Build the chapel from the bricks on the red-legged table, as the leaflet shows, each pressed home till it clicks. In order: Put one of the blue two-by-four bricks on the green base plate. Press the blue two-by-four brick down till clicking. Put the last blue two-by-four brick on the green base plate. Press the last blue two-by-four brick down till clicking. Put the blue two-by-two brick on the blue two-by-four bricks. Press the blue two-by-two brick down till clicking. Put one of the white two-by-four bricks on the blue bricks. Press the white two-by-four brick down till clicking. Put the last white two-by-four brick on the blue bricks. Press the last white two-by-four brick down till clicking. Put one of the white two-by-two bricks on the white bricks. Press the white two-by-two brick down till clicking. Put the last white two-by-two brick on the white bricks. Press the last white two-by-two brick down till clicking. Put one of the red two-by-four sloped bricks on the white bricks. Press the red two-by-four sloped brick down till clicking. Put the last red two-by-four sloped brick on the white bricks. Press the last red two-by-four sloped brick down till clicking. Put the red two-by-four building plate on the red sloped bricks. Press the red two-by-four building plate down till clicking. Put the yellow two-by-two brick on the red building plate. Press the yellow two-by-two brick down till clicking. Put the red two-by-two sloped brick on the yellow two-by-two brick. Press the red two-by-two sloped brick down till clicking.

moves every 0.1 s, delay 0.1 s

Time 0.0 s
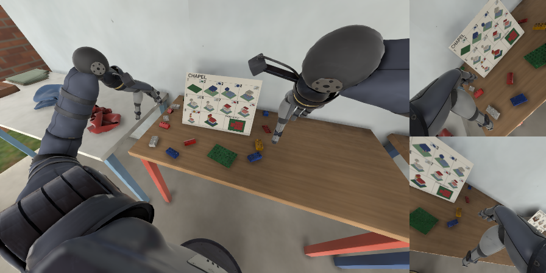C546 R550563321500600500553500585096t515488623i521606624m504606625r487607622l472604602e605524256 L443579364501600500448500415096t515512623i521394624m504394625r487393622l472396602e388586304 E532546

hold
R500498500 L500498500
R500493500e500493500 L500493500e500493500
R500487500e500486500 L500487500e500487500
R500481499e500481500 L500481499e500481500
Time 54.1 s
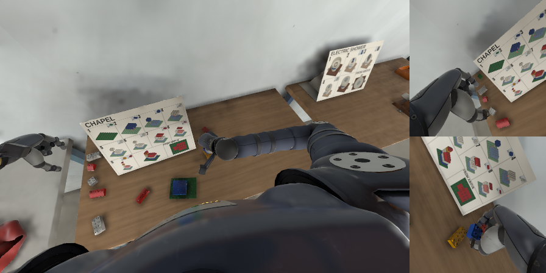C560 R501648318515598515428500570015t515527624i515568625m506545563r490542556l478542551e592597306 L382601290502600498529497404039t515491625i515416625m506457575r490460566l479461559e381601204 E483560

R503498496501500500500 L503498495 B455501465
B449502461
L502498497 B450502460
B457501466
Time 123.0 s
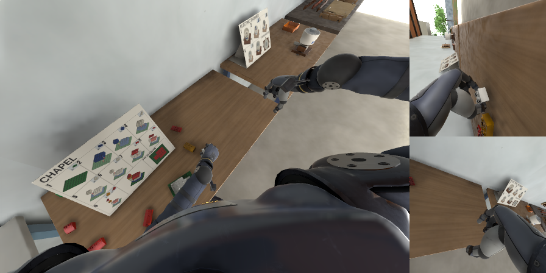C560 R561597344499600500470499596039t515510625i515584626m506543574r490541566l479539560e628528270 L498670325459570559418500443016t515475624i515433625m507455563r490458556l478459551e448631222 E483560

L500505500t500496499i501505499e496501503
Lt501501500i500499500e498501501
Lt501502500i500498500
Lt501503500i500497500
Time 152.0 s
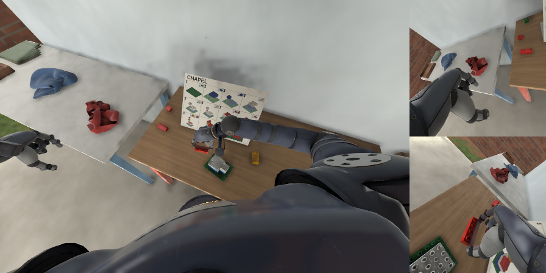C560 R497649321500600499405500531039t515510624i515582626m506545562r490543556l478542551e599600297 L383597289500600500530500405039t515491624i515416626m506457574r490460566l479461559e374591200 E483560

R531500488500517500500
R531505488500517499500
R529509488500517499500
R522512491500513500500
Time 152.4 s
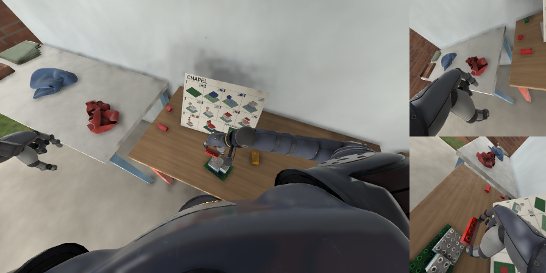C560 R511651316500600500416500554039t515510624i515582626m506545562r490543556l478542551e610596285 L383597289500600500530500405039t515491624i515416626m506457574r490460566l479461559e374591200 E483560

R513512494500509500500
R506508498
hold
R500500500
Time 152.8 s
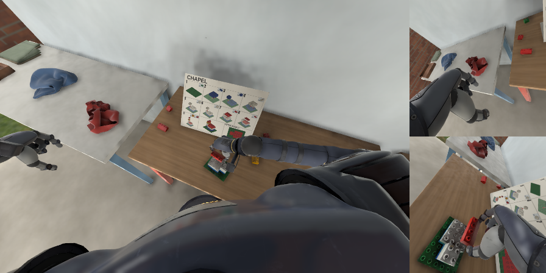C560 R514654315499600500421500561039t515510624i515582626m506545562r490543556l478542551e612595281 L383597289500600500530500405039t515491624i515416626m506457574r490460566l479461559e374591200 E483560

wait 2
R500500500500501500500
R501500498
R503501496500502500500
R504504496
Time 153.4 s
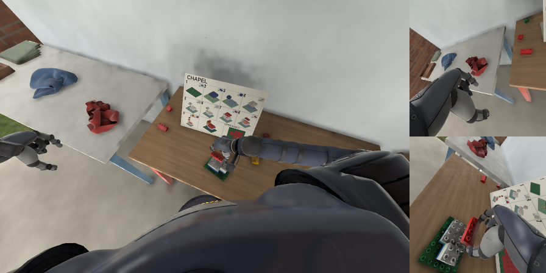C560 R515654314500600500421500562039t515510624i515582626m506545562r490543556l478542551e612595280 L383597289500600500530500405039t515491624i515416626m506457574r490460566l479461559e374591200 E483560

R503508497500501499500
R501510499
R500511499
R501509499
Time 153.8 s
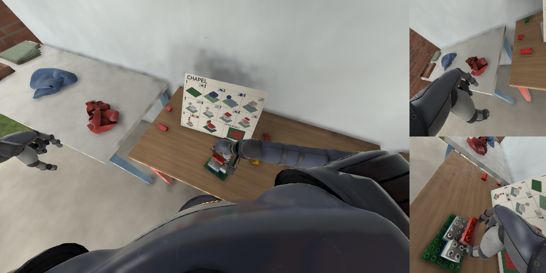C560 R516657313500600500422500563039t515510624i515582626m506545562r490543556l478542551e612596279 L383597289500600500530500405039t515491624i515416626m506457574r490460566l479461559e374591200 E483560

R501506500
R501504500
R500504500
R500503500
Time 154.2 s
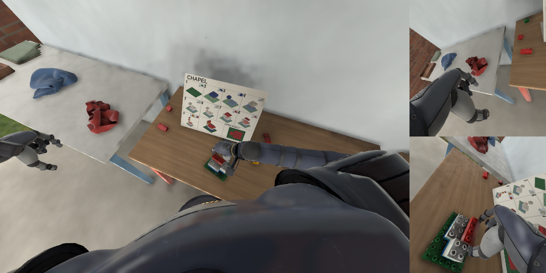C560 R516660313500600500422500563039t515510624i515582626m506545562r490543556l478542551e612597278 L383597289500600500530500405039t515491624i515416626m506457574r490460566l479461559e374591200 E483560

Rt503519498
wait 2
Rt501509500i500491500
R500500500t499500500i500499500
Rt500498500i500501500
Rt500497500i500502500
Rt500497500i500503500
Rt500497500i500504500
Rm500499502r500499502l500499501
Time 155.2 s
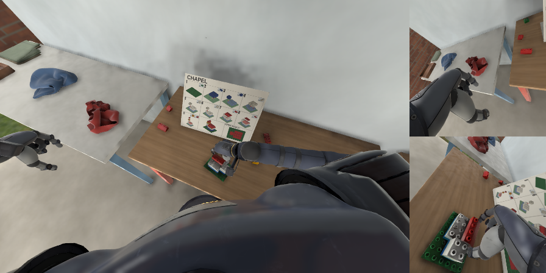C560 R516661313501600500422501563045t515506624i515586626m506545562r490543556l478542551e612597278 L383597289500600500530500405039t515491624i515416626m506457574r490460566l479461559e374591200 E483560

R500498500i500502500m500499507r500498504l501498503
R500488500i500501500m500498507r500496505l501498506
R500480499t500504500i500497500m500499509r500498508l501498507
R498484496t500512500i500490500m500500506
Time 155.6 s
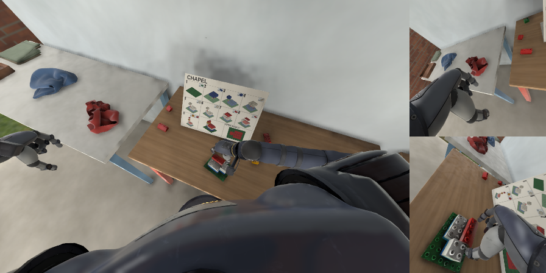C560 R516657313500600500422500563047t515504624i515588626m506543569r490540561l479540556e612597278 L383597289500600500530500405039t515491624i515416626m506457574r490460566l479461559e374591200 E483560

R496492494i500490500e500499503
R497497495t500511500i500489500
Rt500509500i500488500r500500501
Rt500509500i500487500
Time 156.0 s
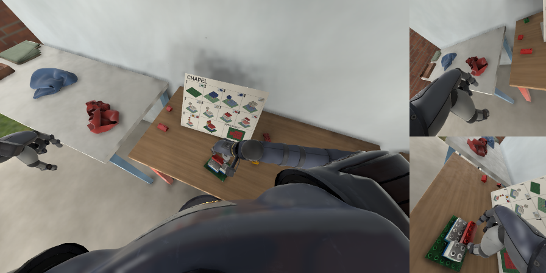C560 R515654311501600500422501563025t515519624i515574626m506544574r490540566l479539559e612596280 L383597289500600500530500405039t515491624i515416626m506457574r490460566l479461559e374591200 E483560

Rt500509500i500493500
Ri500496499
Rt501504499i501493498r500500499
Rt500502500i500497500r500501500
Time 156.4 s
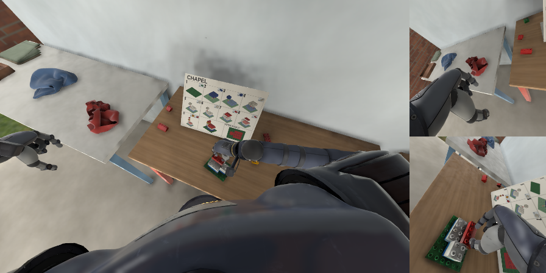C560 R515654311501600500422501563012t515527624i516565625m506544574r490540566l479539559e612596280 L383597289500600500530500405039t515491624i515416626m506457574r490460566l479461559e374591200 E483560

Rt500503500i500498500r500501500
Rt501509498i501493498m500500498r500500498l500501498
R500501500t500501500i500499500m500500501r500499500l500500501
R500504500t500505499i500494499m500500499r500500499l500500499
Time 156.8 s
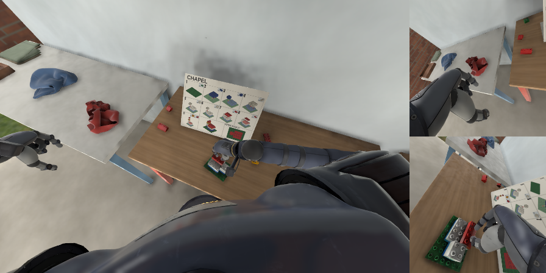C560 R515654311500600500422500563003t516533623i516559624m506544573r490540565l479539558e612596280 L383597289500600500530500405039t515491624i515416626m506457574r490460566l479461559e374591200 E483560

R500508500t500496501i499505501m500500501r500500501l500500501
R500509500t499498501i499504501
R500509500
R501513499500500500500i499505502
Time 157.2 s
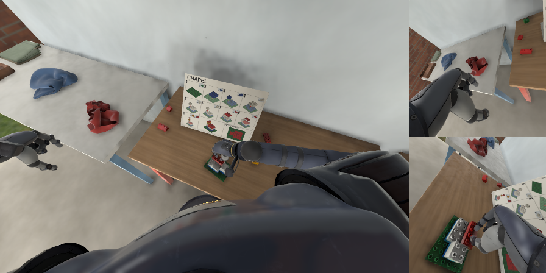C560 R514656311500600500422500563005t515532624i516559624m506544574r490540566l478539559e612597279 L383597289500600500530500405039t515491624i515416626m506457574r490460566l479461559e374591200 E483560

R502516500t500498501i499506502
R503519501i499506501
R502520500t501497501i499506501
R502520500499500499500i499507501
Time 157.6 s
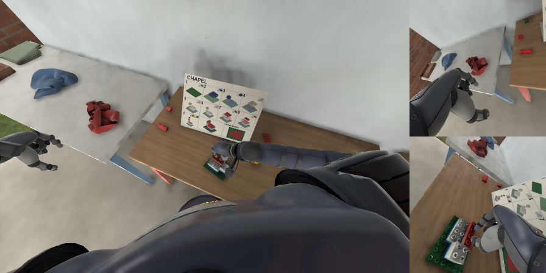C560 R514657312499600501422499563005t514532624i516561625m506544574r490540566l478539559e611597280 L383597290500600500530500405039t515491624i515416626m506457574r490460566l479461559e374591201 E483560

Rt502497501
R503520500i499508501
Rt503497502i499508502
R503518500t503495502i499511502
R503510500t503494502i498511502
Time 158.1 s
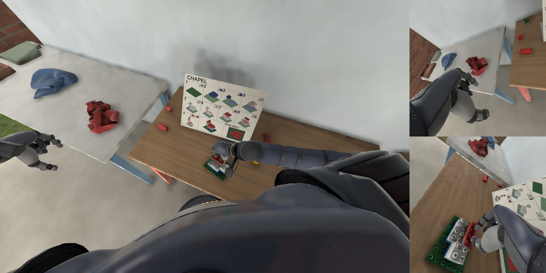C560 R514657312499600500422499562006t514532624i516561625m506544574r490540566l478539559e611597280 L383597290500600500530500405039t515491624i515416626m506457574r490460566l479461559e374591201 E483560

R502500500t503493502i498512502
R502488500t503491502i498512502
R498478502
R484483510500499500500t500501499i501496499
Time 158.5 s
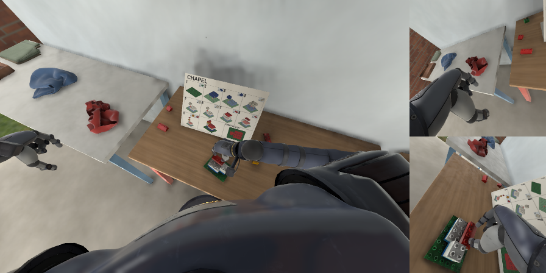C560 R515653311500600500422500563018t517525626i514573627m506544574r490540566l478539559e612596279 L383597289500600500530500405039t515491624i515416626m506457574r490460566l479461559e374591199 E483560

R469494520t498500499i501496499
R460500527500498500500t498492499i501505499
R456501530t499483499i500516499
R456501529500498500500t500477500i500523500
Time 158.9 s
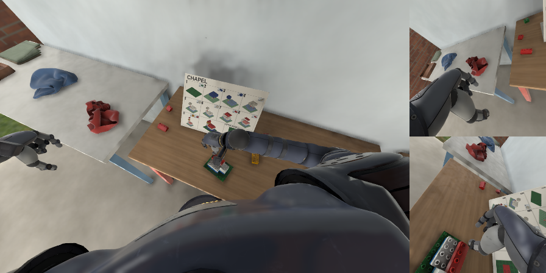C560 R501650320500600500421500561023t515521625i515574626m506544574r490540566l478539559e602604287 L383597289500600500530500405039t515491624i515416626m506457574r490460566l479461559e374591200 E483560

R456502528500498500500t500482500
R456504528501498500500
R456506528501498500500
R456507528501498501500
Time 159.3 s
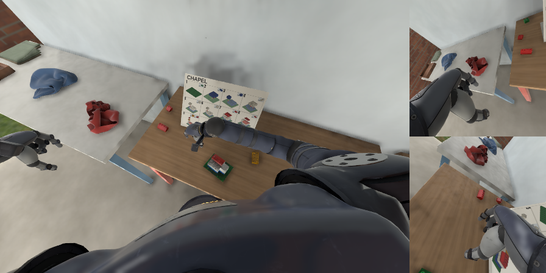C560 R481652333501600500419501558054t515500625i515594626m506544574r490540566l478539559e580612297 L383597289500600500530500405039t515491624i515416626m506457574r490460566l479461559e374591200 E483560

R456508527500498501500
R456508527500498500500
R456509528501498500500
R457510529501498501500
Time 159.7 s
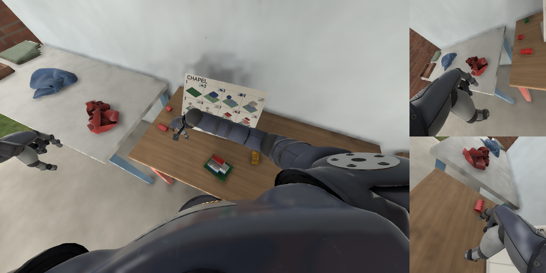C560 R462655345501600499417501556054t515499625i515594626m506544574r490540566l478539559e560613305 L383597289500600500530500405039t515491624i515416626m506457574r490460566l479461559e374591200 E483560

R458510529501498501500
R458510530501498501500
R460511528501498501500
R468510522501498501500e459481507
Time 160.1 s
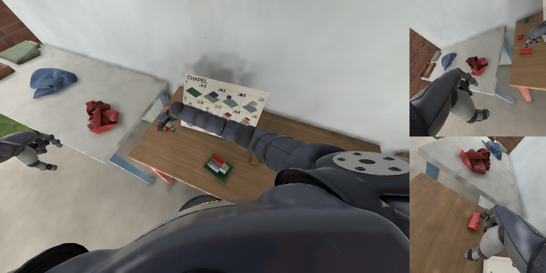C560 R443660358501600499415501553054t515499625i515594626m506544574r490540566l478539559e538608311 L383597289500600500530500405039t515491624i515416626m506457574r490460566l479461559e374591200 E483560

R478507515e472483507
R490503508e486490504
hold
hold
